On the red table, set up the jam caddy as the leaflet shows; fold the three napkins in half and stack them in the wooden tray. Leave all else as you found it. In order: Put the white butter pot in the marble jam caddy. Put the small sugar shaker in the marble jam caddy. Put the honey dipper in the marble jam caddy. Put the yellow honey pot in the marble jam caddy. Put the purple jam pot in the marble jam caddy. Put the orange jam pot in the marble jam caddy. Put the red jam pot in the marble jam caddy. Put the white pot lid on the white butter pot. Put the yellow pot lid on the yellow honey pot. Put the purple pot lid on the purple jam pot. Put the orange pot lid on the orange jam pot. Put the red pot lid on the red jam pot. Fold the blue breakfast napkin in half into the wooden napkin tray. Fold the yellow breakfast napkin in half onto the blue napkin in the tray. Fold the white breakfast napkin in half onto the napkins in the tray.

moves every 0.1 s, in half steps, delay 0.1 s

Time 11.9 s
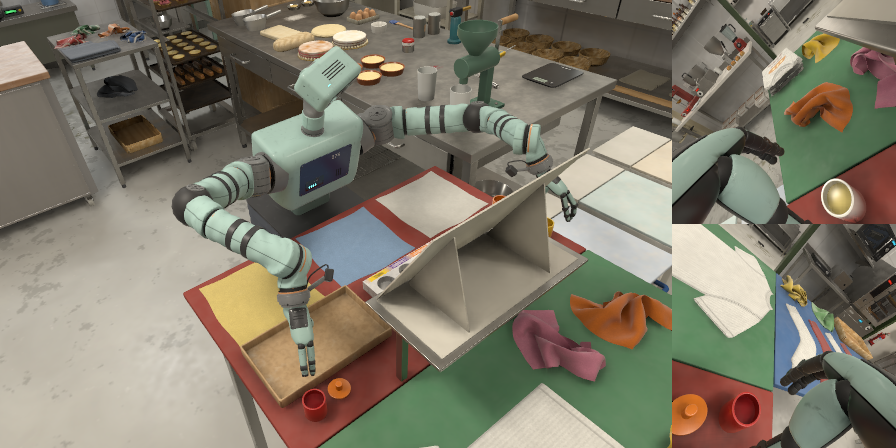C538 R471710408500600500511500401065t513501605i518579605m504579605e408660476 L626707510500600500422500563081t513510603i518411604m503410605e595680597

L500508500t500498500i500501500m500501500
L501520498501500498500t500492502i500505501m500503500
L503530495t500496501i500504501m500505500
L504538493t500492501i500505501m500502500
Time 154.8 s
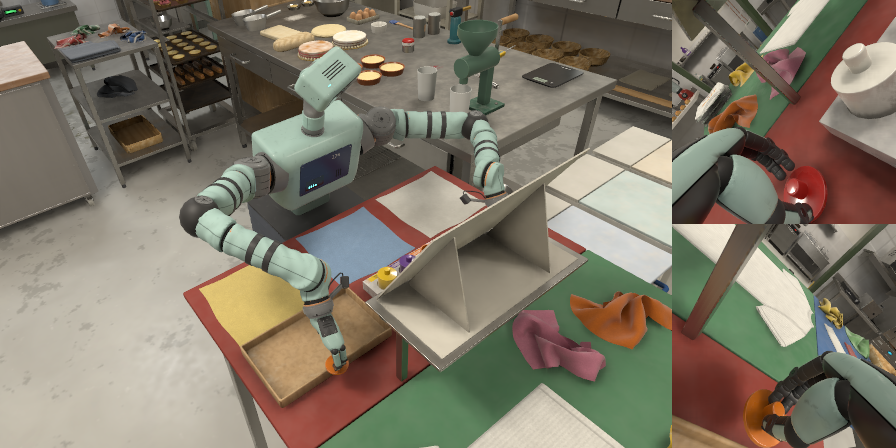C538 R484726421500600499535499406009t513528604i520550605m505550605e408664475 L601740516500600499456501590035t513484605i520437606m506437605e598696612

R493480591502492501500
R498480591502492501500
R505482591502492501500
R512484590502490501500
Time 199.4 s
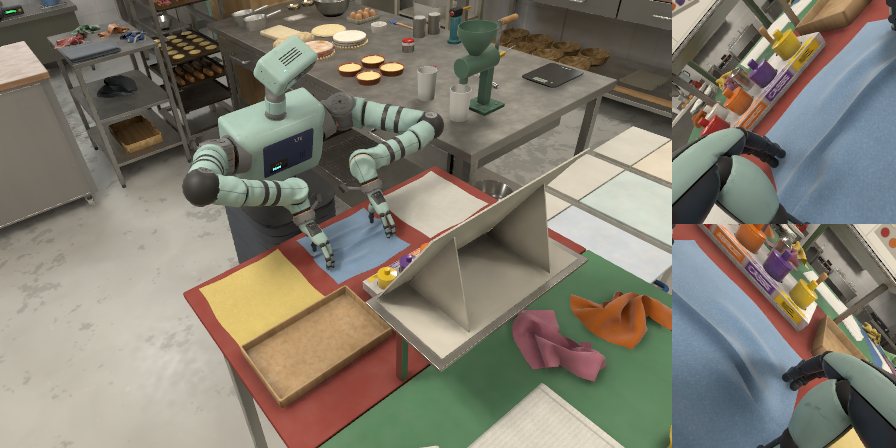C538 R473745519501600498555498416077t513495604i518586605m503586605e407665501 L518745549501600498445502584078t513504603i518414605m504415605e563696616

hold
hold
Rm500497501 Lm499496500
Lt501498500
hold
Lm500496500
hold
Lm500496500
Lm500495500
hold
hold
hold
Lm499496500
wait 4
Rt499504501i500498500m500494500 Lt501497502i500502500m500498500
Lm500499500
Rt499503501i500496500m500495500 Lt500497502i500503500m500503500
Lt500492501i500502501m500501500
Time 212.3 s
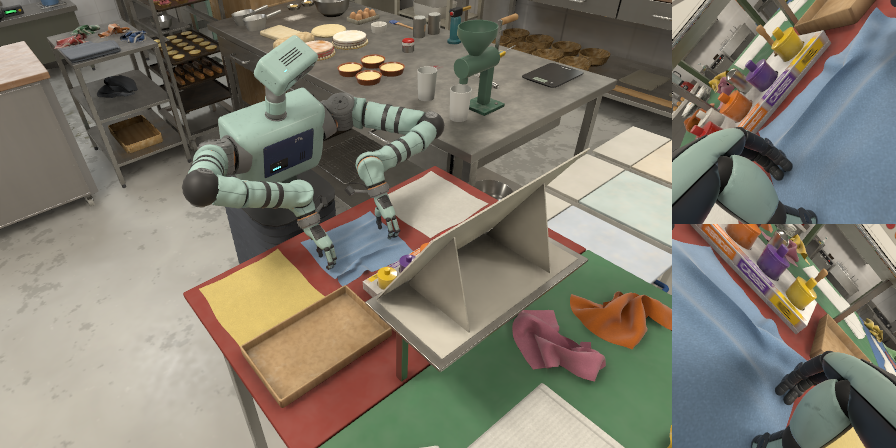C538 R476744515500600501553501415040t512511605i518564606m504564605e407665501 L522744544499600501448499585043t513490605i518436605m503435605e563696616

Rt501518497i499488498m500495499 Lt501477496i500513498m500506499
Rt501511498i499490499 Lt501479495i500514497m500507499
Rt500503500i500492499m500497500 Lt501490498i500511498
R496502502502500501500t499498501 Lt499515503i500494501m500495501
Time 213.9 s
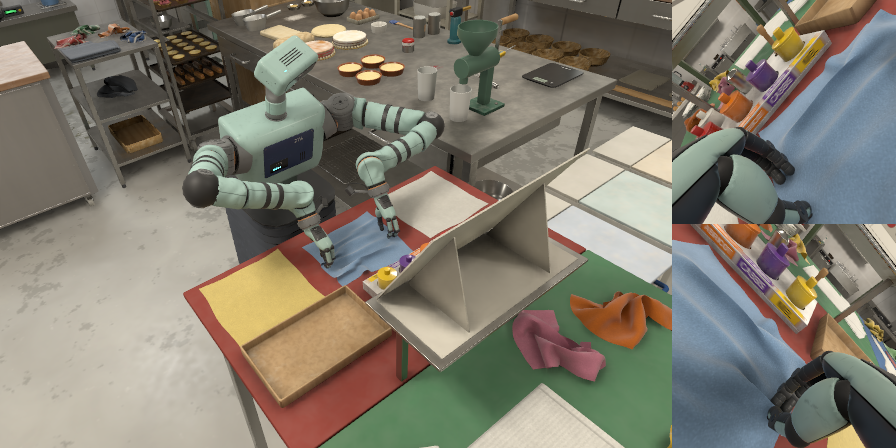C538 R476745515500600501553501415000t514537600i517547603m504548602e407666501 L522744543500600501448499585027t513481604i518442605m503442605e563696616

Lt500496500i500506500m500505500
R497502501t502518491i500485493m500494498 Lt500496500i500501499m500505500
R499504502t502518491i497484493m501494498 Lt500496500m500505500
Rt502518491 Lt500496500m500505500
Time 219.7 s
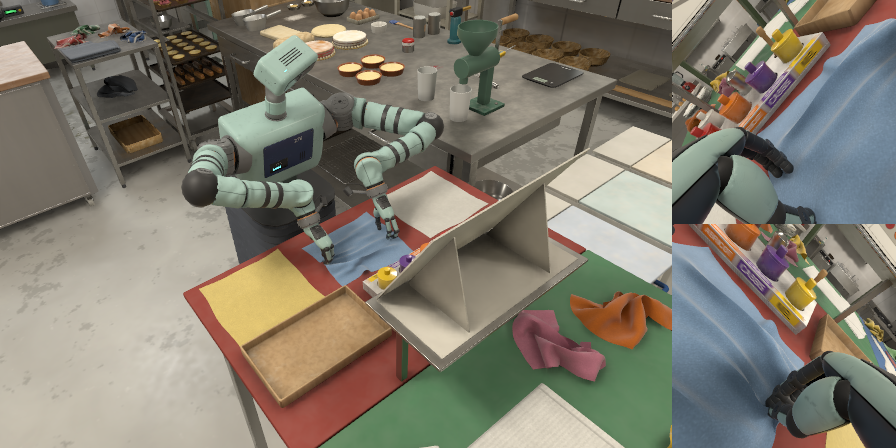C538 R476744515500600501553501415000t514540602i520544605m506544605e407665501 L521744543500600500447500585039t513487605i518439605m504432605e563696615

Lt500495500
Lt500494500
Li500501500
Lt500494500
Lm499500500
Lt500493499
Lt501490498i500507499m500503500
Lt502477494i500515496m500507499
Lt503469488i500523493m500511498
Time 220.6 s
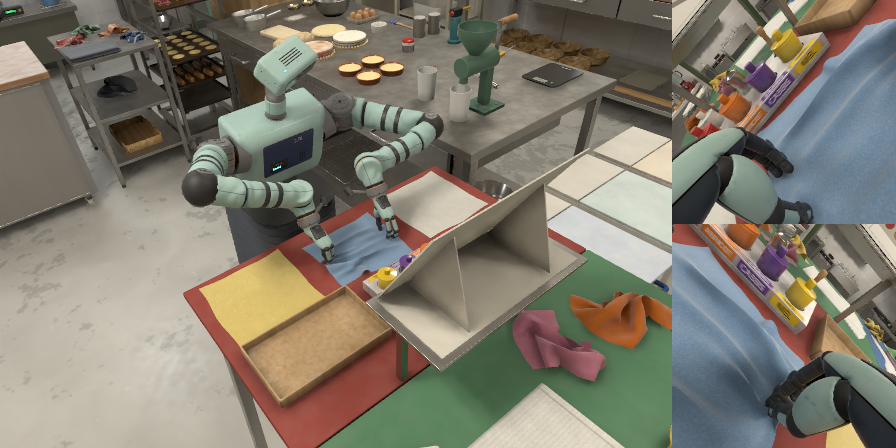C538 R477744515500600501553501415000t514540602i520544605m506544605e407665501 L521744543500600500447500585030t513478604i517440605m504433605e563696615

Lt503474488i499523492m500512497
Lt502484492i499513495m500512498
Lt502485493i499513495m500510499
Lt503484492i500515494m500506499
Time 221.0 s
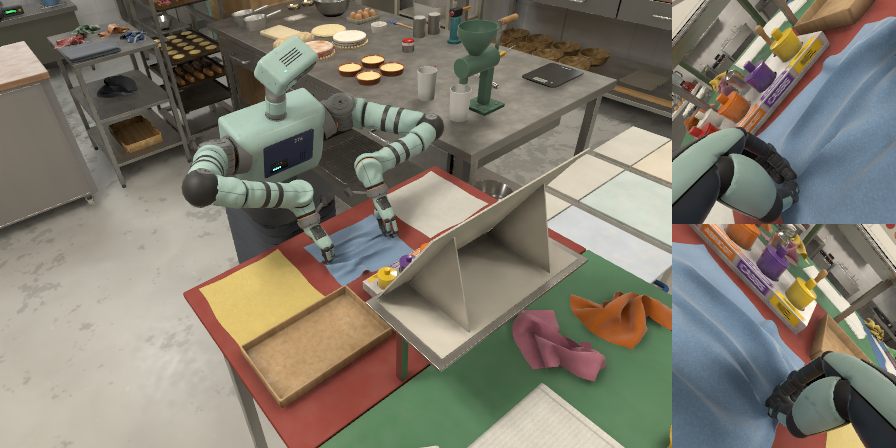C538 R477744515500600501553501415000t514540602i520544605m506544605e407665501 L521745543500600500447499585002t513462600i517451603m504445602e563696615

Lt503483492i500517494m500504500
Lt503482490i499518493m500504499
Lt502481490i498519492
L497504501t503483491i496518492m500504499
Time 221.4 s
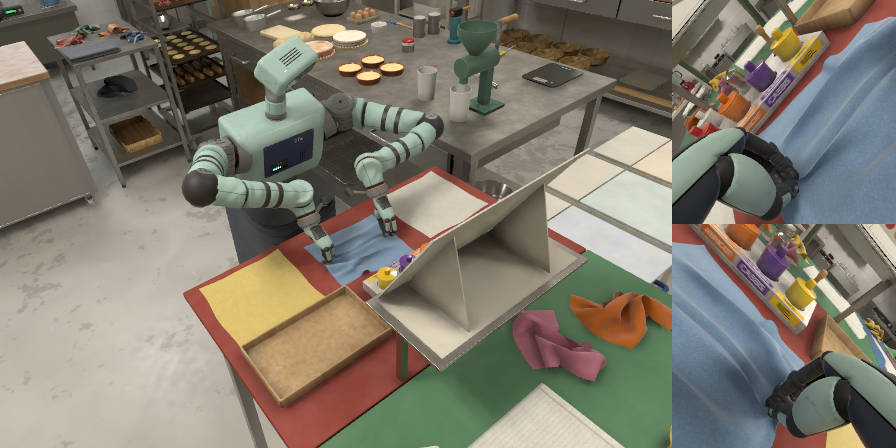C538 R477744515500600501553501415000t514540602i520544605m506544605e407665501 L521745543499600501447499585000t514454597i520458602m504450602e563696615

Lt503491496i497509497
Li498509496m501504500
Lt501513509i500493505m500499504
Lt501513508i500495504
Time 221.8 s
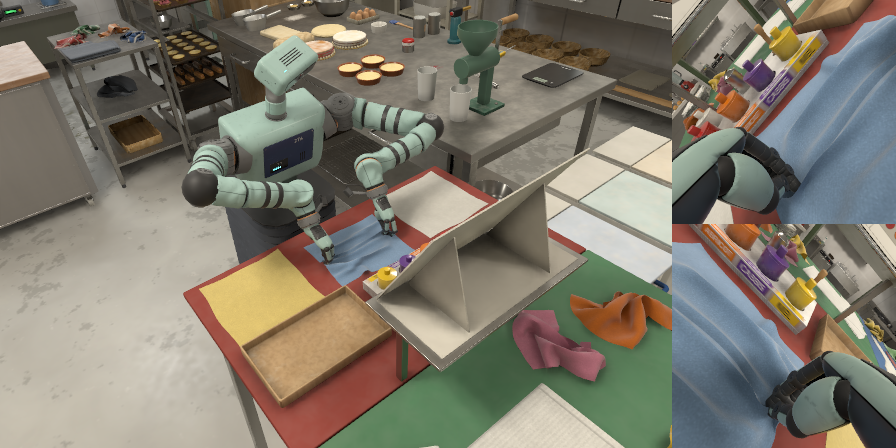C538 R477744515500600501553501415000t514540602i520544605m506544605e407665501 L521745543500600501447499585000t512452597i518462601m503451602e563696615

Lt501510507i500497503m500500503
R500498500 L500500500500500500500t502505504i500501501m500502501
Li500502500m500503501
Lt502504502i500503499m500504500
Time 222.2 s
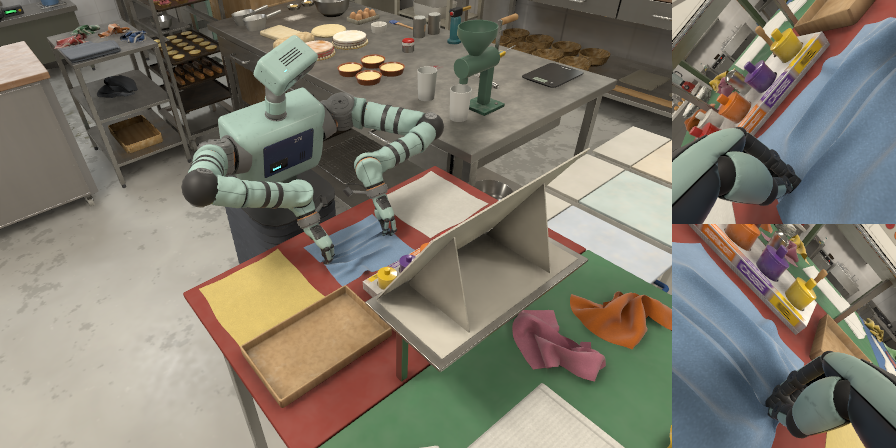C538 R477744515500600501553501415000t514540602i520544605m506544605e407665501 L521744543500600501447500585000t510456603i518459605m503452605e563696615

Lm501505500
Lt502503501m501505500
Lt503497499i499504498m501502499
L498498503t504484493i497512495m501506497
L498484503t506474485i497519490m501510494
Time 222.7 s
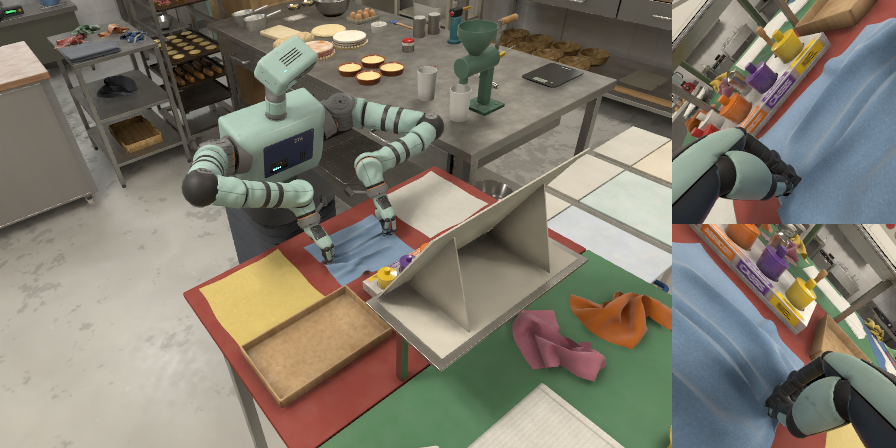C538 R477744515500600501553501415000t514540602i520544605m506544605e407665501 L521744543500600501447499585000t511455603i520460605m504453606e563696615

L496474502i495518490
L494478506t502493495i497506496m500502497
L495490509t501517502i500488501m499491500
Lt502526503i500476503m500488500
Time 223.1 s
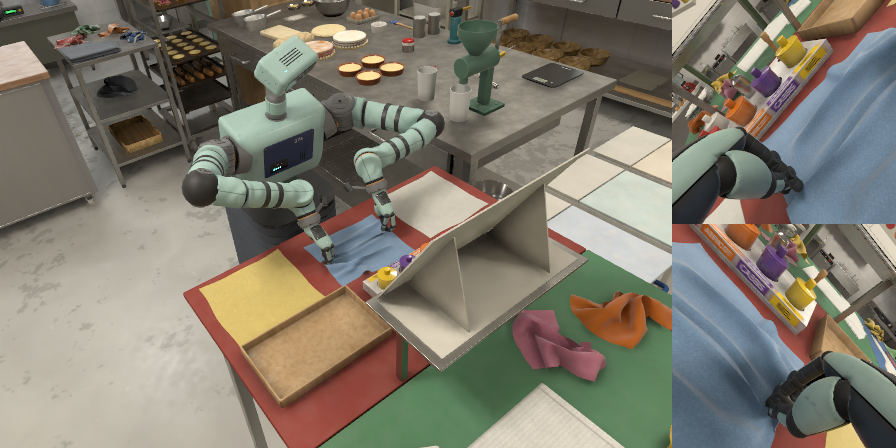C538 R477744515500600501553501415000t514540602i520544605m506544605e407665501 L521741544500600501447499585000t511453601i518462603m504451605e563693615

Li500477503m500490500
Lt502524503i500484502m500492500
Li499494499
Lt500506500
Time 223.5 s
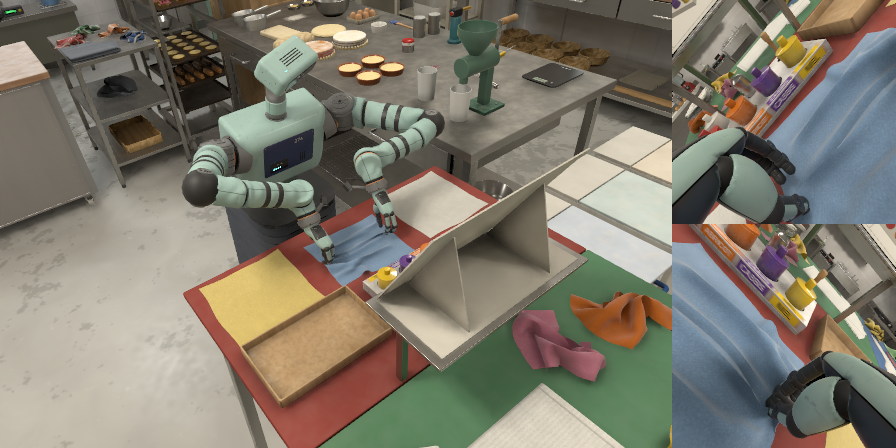C538 R477744515500600501553501415000t514540602i520544605m506544605e407665501 L521741544500600501447499585029t513481605i518440606m503440605e563693615

hold
hold
hold
L498502499498500499500
L499512497
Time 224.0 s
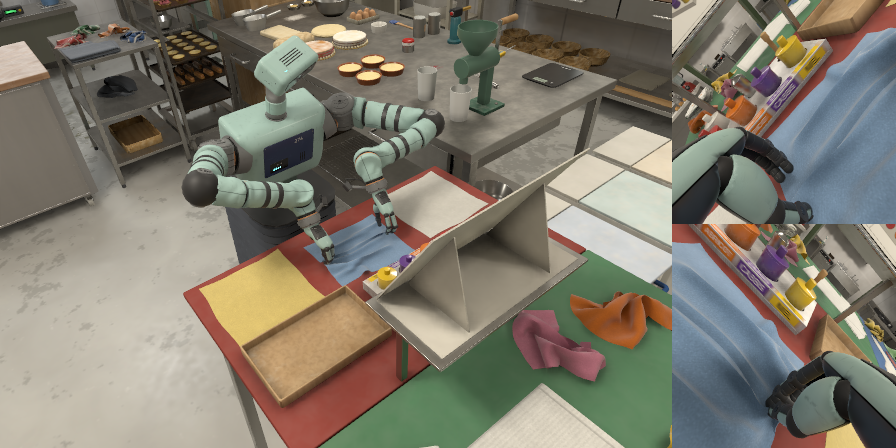C538 R477744515500600501553501415000t514540602i520544605m506544605e407665501 L521741544500600500447500585032t513483605i518438605m503439605e563693615

L498518499
L498518499
L497512501
L499504502
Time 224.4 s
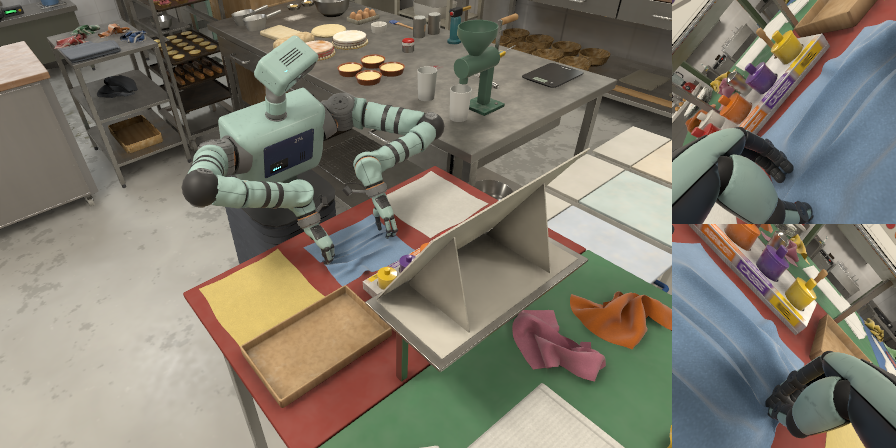C538 R477744515500600501553501415000t514540602i520544605m506544605e407665501 L521744543500600500447500585033t513483605i518438605m503439605e563696614

Lm500499500
hold
L499502502
hold
hold
Lm500499501
Li500500501
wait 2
Lt500495500i500505500m500504500
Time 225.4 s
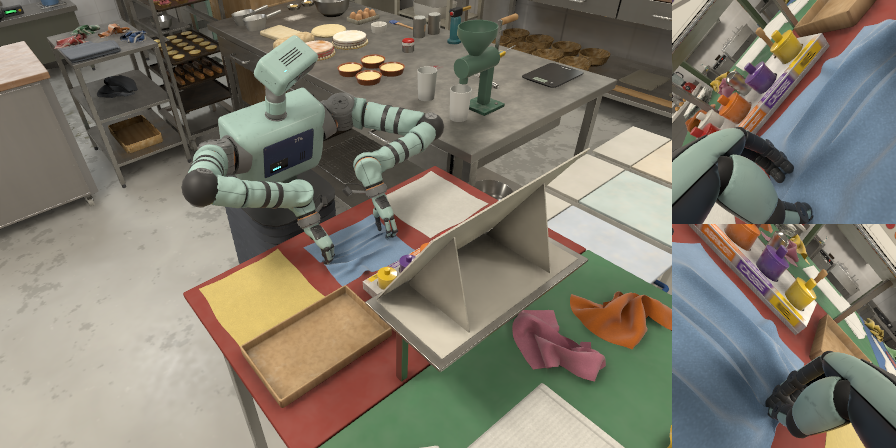C538 R477744515500600501553501415000t514540602i520544605m506544605e407665501 L520744543500600500447500585033t513483605i518439606m503439605e563696615

Li500507500m500505500
Lt500494500m500505500
Lt500494500i500503499m500505500
Lt500495500m500505500
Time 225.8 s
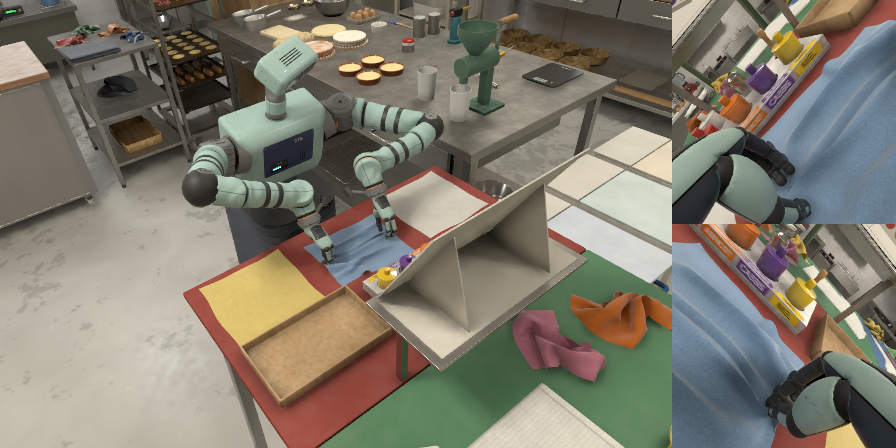C538 R477744515500600501553501415000t514540602i520544605m506544605e407665501 L521744543500600499447501585024t513479605i518441606m503444605e563696615

Lt500495500m500505500
Lt500495500m500506500
Lt500494500m500506500
Lt500493499
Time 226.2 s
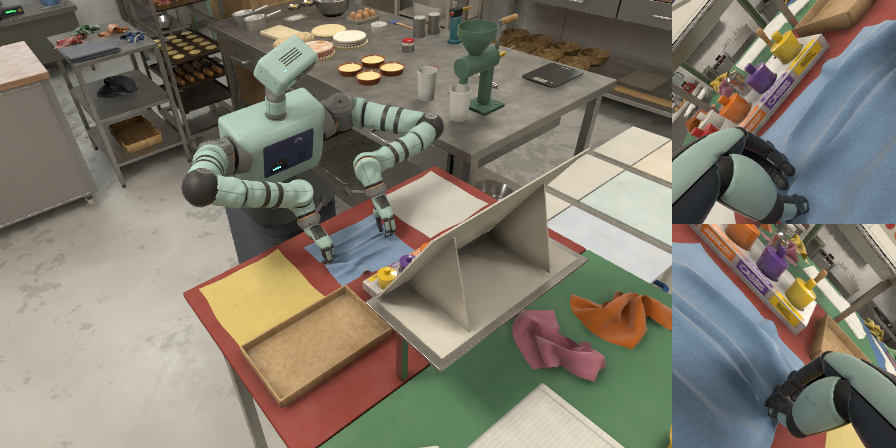C538 R477744515500600501553501415000t514540602i520544605m506544605e407665501 L520744543500600500447500585018t512476605i518442605m503449606e563696614

Lt501487496i500507499m500504498
Lt503474490i499516496m501508496
Lt505465483i499521492m501511494
L500500500
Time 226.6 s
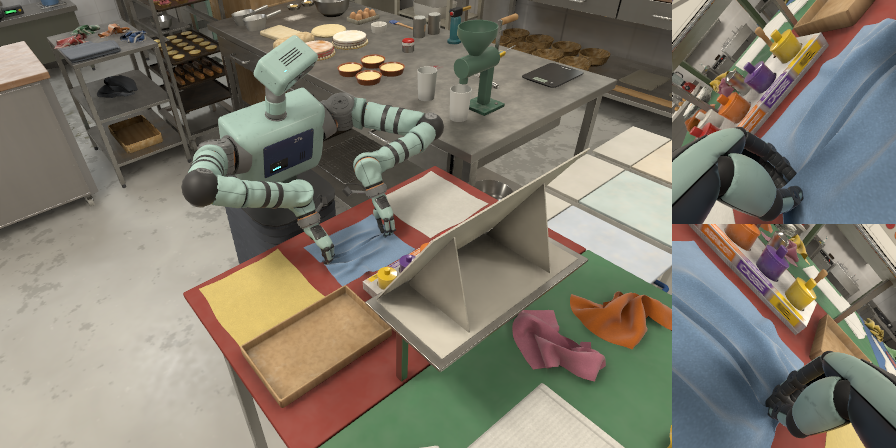C538 R477744515500600501553501415000t514540602i520544605m506544605e407665501 L520745543500600500447500585000t514464602i517452603m504455604e563696615

Lt503477487i500513494
Lt502478489m500508497
Lt502480490i500512495
Lt502481491i500511496m500507497
Lt501484492i500510496m500507497
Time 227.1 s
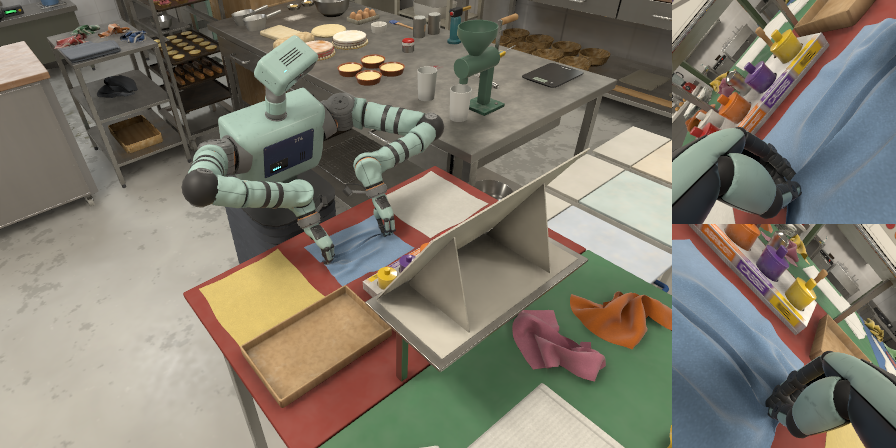C538 R477744515500600501553501415000t514540602i520544605m506544605e407665501 L521744543500600500447500585000t514464603i518451604m504455604e563696615

Lt501486494i500508497m500506498
Lt500488495i499507498m500505498
Lt500490496i499506498
Lt500491496i499505498m500504498
Lt500492497i500504499m500504499
Lt500493498
hold
L497502501i500503499
Lt499495498i500502499m500503499
Lt499496499i500501500
Lt499498499m500502499
Li499500500
Lt499499500m500502500
R499498502 L499500502
R499494502 L499494502i500501500
R499490502 L499486502i501500500
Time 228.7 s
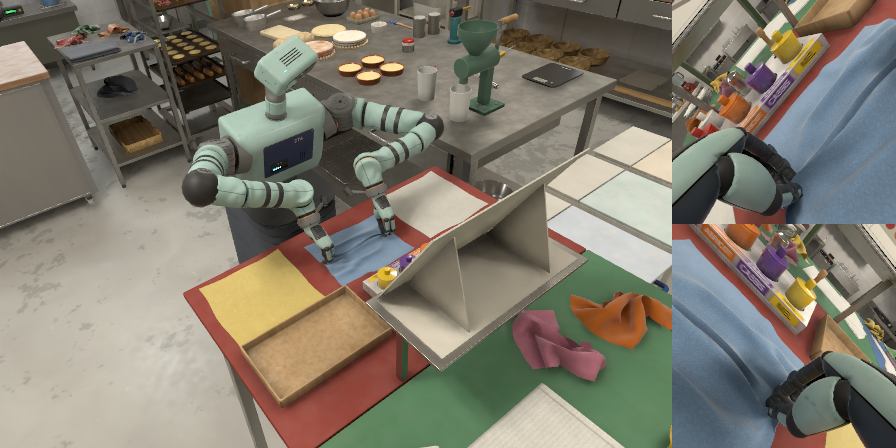C538 R477744515500600501553501415000t514540602i520544605m506544605e407665501 L521744543500600500447500585000t514465604i517451605m503455605e563696615

R497484501 L499480502
R497480501 L496478502t499500500
R498476503 L496476502i500499500
R498474503 L499474502t499501500
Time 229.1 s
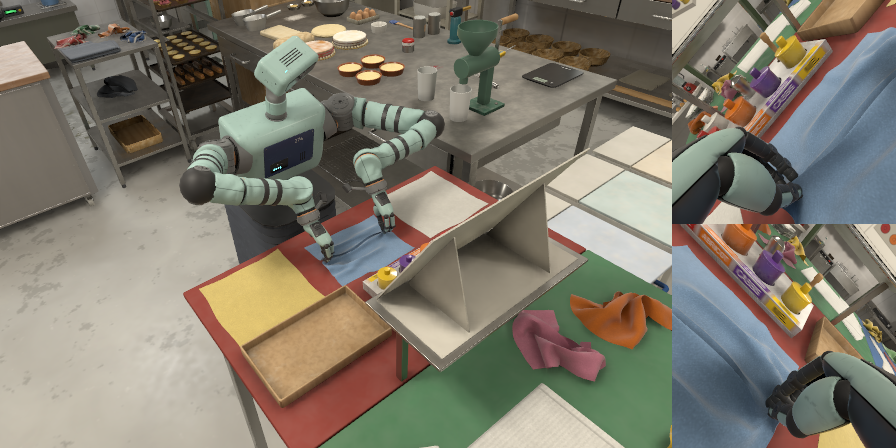C538 R476740515500600501553501415000t514540602i520544605m506544605e405663502 L520740543500600500447500585000t513465604i518450605m503456605e563693614

R499472502 L499472502
R500470500 L499470502
R499470502 L499470502
R498476503 L499474502
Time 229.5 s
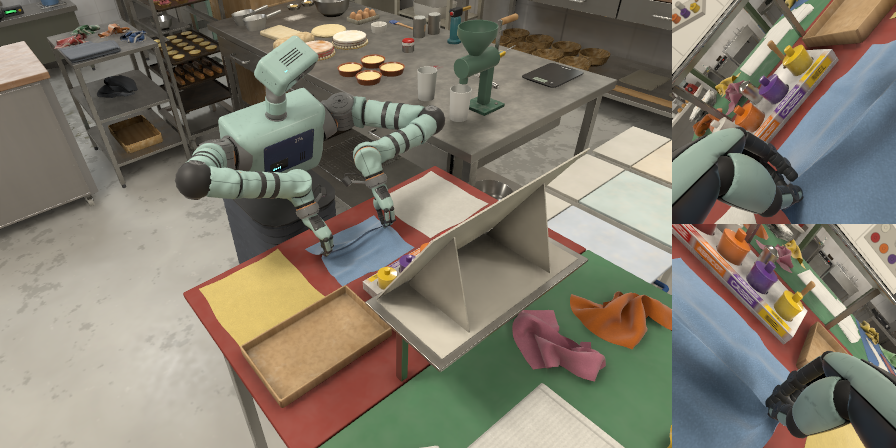C538 R477734515500600501553501415000t514540602i520544605m506544605e403659503 L521734543500600500447500585001t513466604i518450605m503456605e563689615

R499486502 Lm500499500
hold
hold
L497496501m500501500
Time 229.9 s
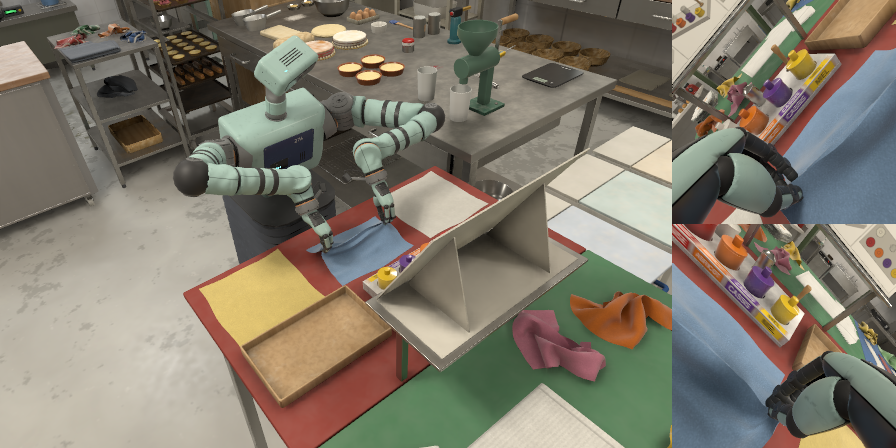C538 R477733515500600501553501415000t514540602i520544605m506544605e403658503 L521733543500600500447500585002t513466604i518450605m503455605e563688615

hold
Lt500499500
L499498502
Rt502522487i496480489
Rt502518490i496482491m498492495 Lt501494498i500504499m500502499
Rt501516492i496484492m498492496 L499496502t501488496i500507498m501504498
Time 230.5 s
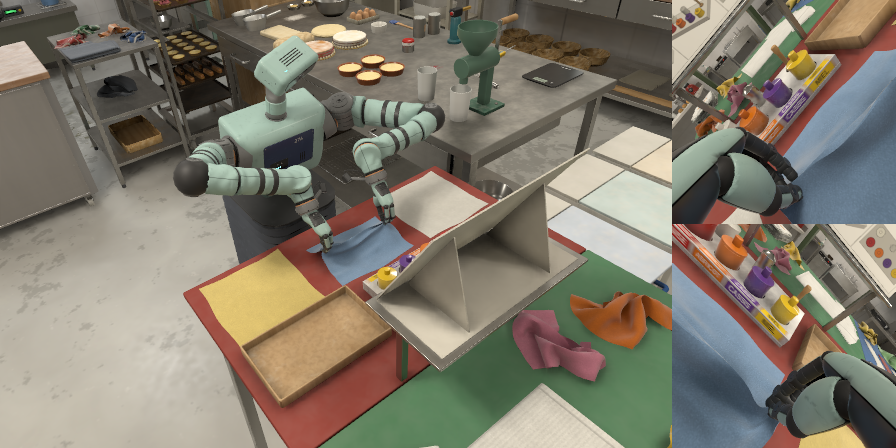C538 R477733515500600501553501415000t514540602i520544605m506544605e403658503 L521733543500600500447500585000t513466604i518450605m503456605e563687614

R497494501t501514493i497485493m498493496 L499492502t501486494i499509497m501505497
R497490501t501513494i497486494m499494497 L499490502
R499488502t502512495 L499488502
R499488502t502511495i499486494 L499486502
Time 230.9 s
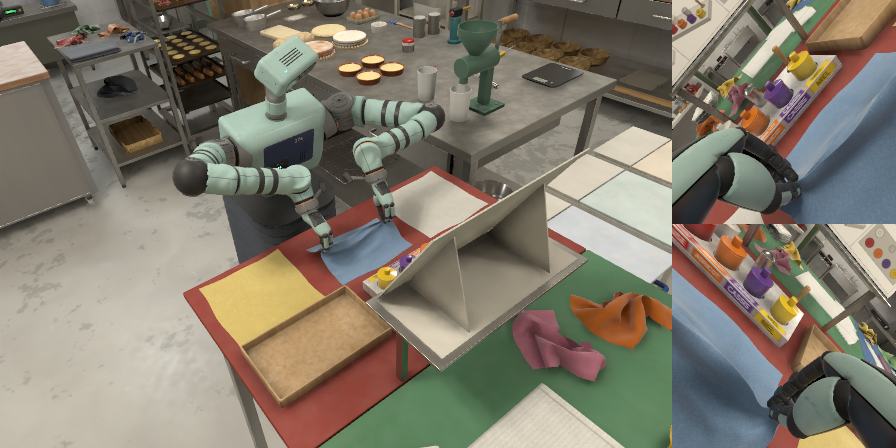C538 R476731515500600501553501415000t512539602i517545606m503543605e402658503 L521731543500600500447500585000t514463603i517452604m504456605e563686615

R499484502 L499484502
R499480502 L497482501
R499480502m501495498 L496480502
R499480502t502510496 L498480503
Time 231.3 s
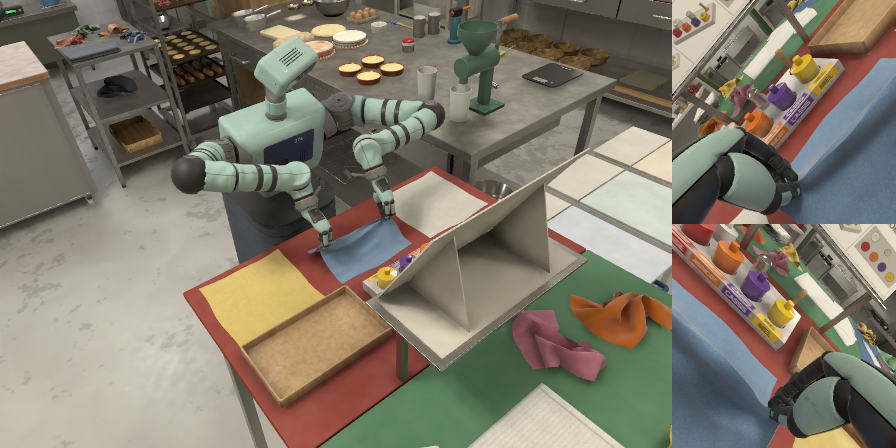C538 R477728515500600501553501415000t512539602i517546606m503543605e401656504 L521728543500600500447500585000t514463603i517452604m504456605e563684615

R499486502i500487495 L499486502
hold
hold
hold
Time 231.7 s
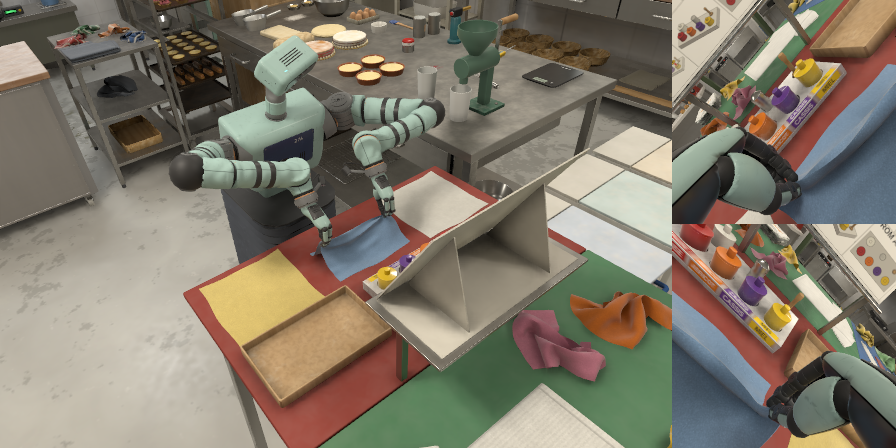C538 R477726515500600501553501415000t513539603i520545606m503543605e401655504 L521726543500600500447500585000t513463603i517452604m504456605e563683615

Rt501511495
hold
R498494503 L498492503
R499488502 L498486503
R498482499500498500500 L497482501500498500500
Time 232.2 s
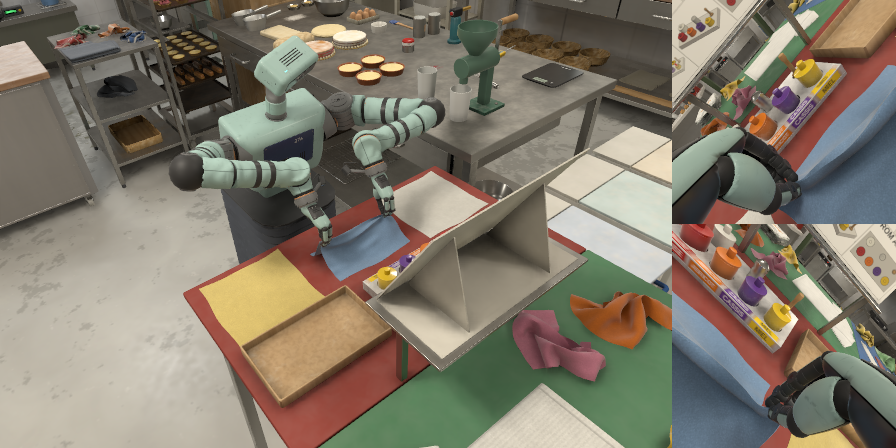C538 R477726515500600501553501415000t513539603i520545606m503543605e401655504 L521725544500600500447500585000t513463603i517452604m504456605e563682615

R498476499 L496476502
R500470500498498499500 L498470503500498500500
R499466502498496499500 L498466503498496499500
R500464500 L498464503
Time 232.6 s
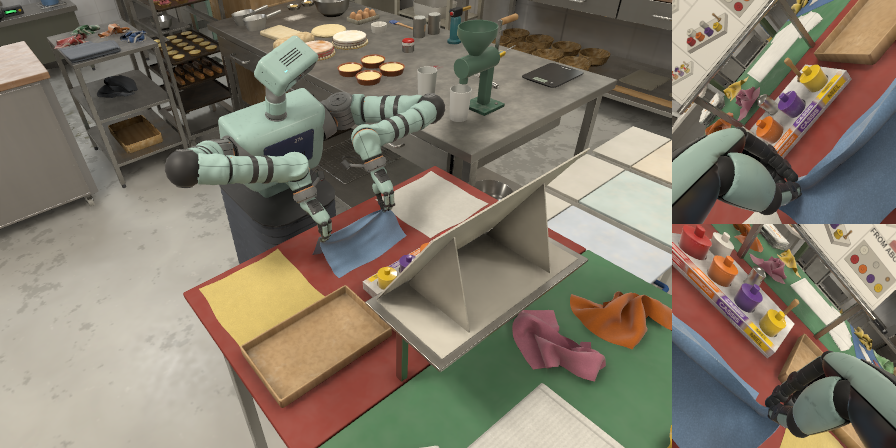C538 R477720515500600501555500416000t513539603i520545606m503543605e398653506 L520720544500600499445501584000t513463603i517452604m504456605e562678615

R500462500500498500500 L497464505500496500500
R500464500500496500500 L497462505
R500464500 L496462502500496500500
R500466500497498501500 L496466502
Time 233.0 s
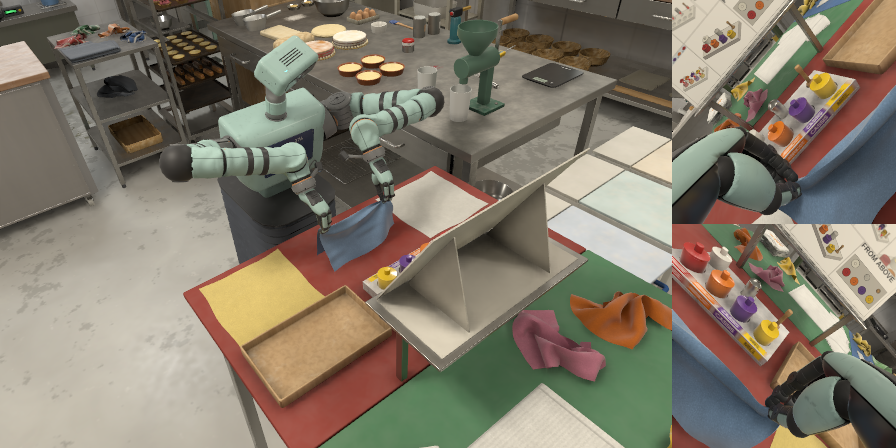C538 R477712514500600501557500418000t513539603i520545606m503543605e395650507 L520712544500600499443501582000t513463603i517452604m504456605e561672615

R500470500497498501500 L498470503500498500500
R500476500500498500500 L498476503
R499480502 L498480503500498500500
R499484502500498500500 L498484503
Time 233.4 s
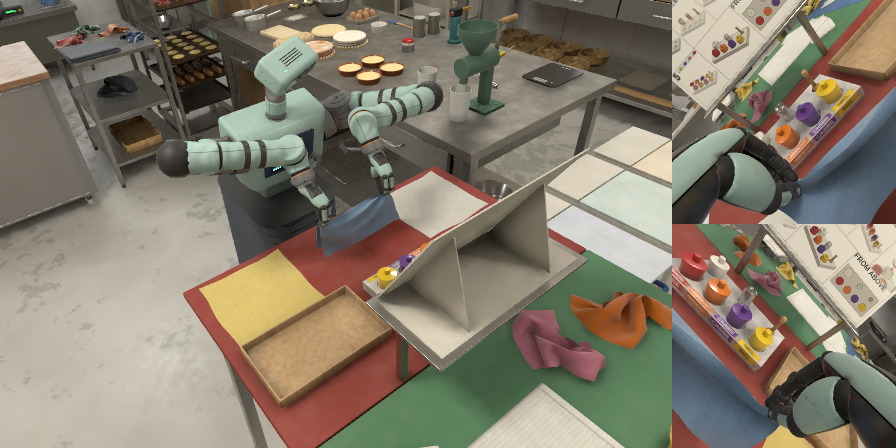C538 R477707514500600500558500418000t513539603i520545606m503543605e394648508 L520707545500600499442501581000t513463603i517452604m504456605e560668615

R499488502 L498488503
R499492502 L499492502
hold
hold
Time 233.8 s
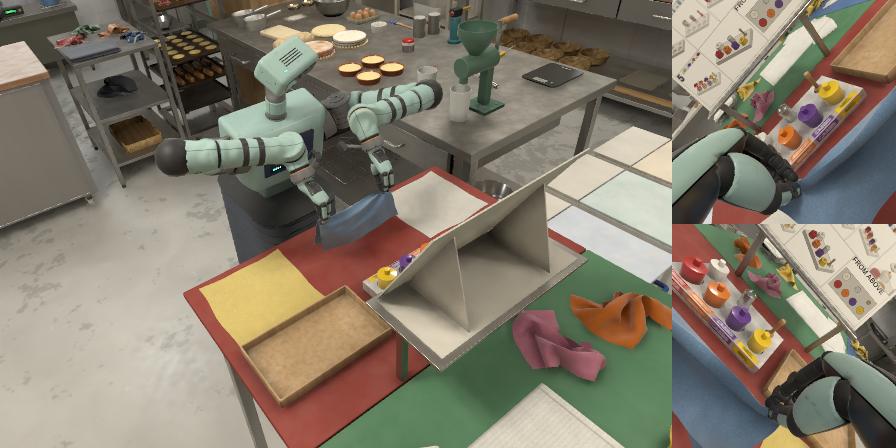C538 R477706514500600500558500419000t513539603i520545606m503543605e394647509 L520706545500600499442500581000t513463603i517452604m504456605e560668616

hold
hold
hold
hold
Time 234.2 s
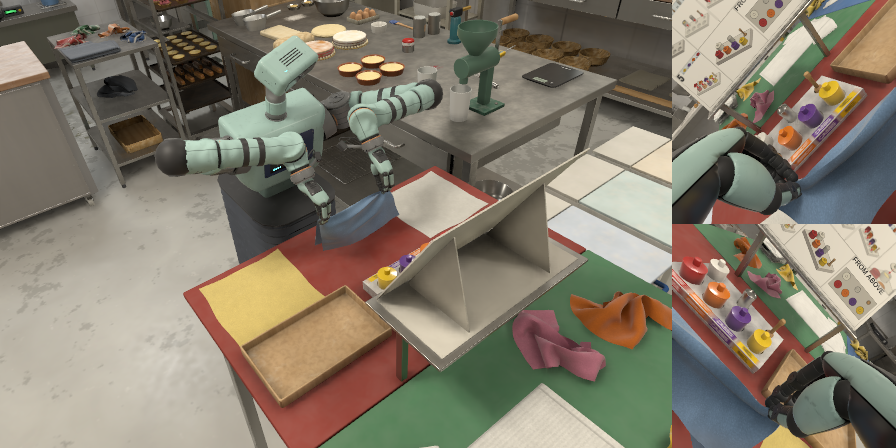C538 R477706514500600500558500419000t513539603i520545606m503543605e394647509 L520706545500600499442500581000t513463603i517452604m504456605e560668616

hold
hold
hold
hold
